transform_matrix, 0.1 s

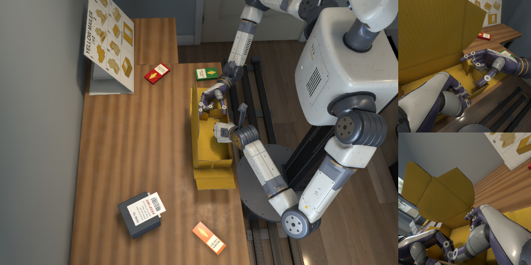R 397 -100 75, 3 99 -13, 100 -4 -4, 56, tips 17 -3 125, 16 92 127, 6 44 75, -10 40 66, -21 39 60. L 337 -43 55, -36 -52 -77, -93 26 26, 0, tips 16 -40 123, 19 -53 124, 4 -53 124, -12 -51 121, -28 -52 109. Camera 568 620 1256, -8 -47 -88, -100 8 5
right matrix: 0.041 0.999 0.032 0.397 0.125 -0.036 0.991 -0.100 0.991 -0.036 -0.126 0.075; gripper: 0.056; thumb: 0.017 -0.003 0.125; index: 0.016 0.092 0.127; middle: 0.006 0.044 0.075; ring: -0.010 0.040 0.066; little: -0.021 0.039 0.060
left matrix: -0.059 -0.930 -0.362 0.337 -0.812 0.256 -0.524 -0.043 0.581 0.263 -0.770 0.055; gripper: 0.000; thumb: 0.016 -0.040 0.123; index: 0.019 -0.053 0.124; middle: 0.004 -0.053 0.124; ring: -0.012 -0.051 0.121; little: -0.028 -0.052 0.109

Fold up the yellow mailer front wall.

right matrix: 0.051 0.998 0.025 0.396 0.125 -0.031 0.992 -0.100 0.991 -0.047 -0.126 0.070; thumb: 0.015 -0.004 0.125; index: 0.012 0.093 0.126
left matrix: -0.047 -0.927 -0.373 0.335 -0.819 0.249 -0.517 -0.042 0.572 0.282 -0.771 0.045; thumb: 0.020 -0.072 0.105; index: 0.019 -0.035 0.116; middle: 0.005 -0.044 0.120; ring: -0.012 -0.047 0.119; little: -0.028 -0.053 0.109
